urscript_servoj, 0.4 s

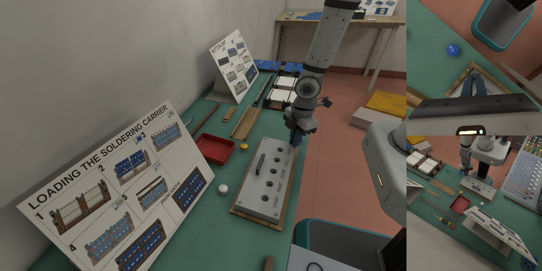R joints 11 30 142 -2 7 133, 376 -60 850, 1 -1 -100, -62 78 -1, 8. Torso joints 539. Base. Camera 451 613 1370, 30 -73 -61, -94 -33 -6
servoj([0.1834, 0.5286, 2.4846, -0.0413, 0.1212, 2.3292])
rq_move(237)
set_torso([0.539])
set_base([0.000, 0.000, 0.0000])

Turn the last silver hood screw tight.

servoj([0.1811, 0.5289, 2.4867, -0.0131, 0.1179, 2.9368])
rq_move(214)
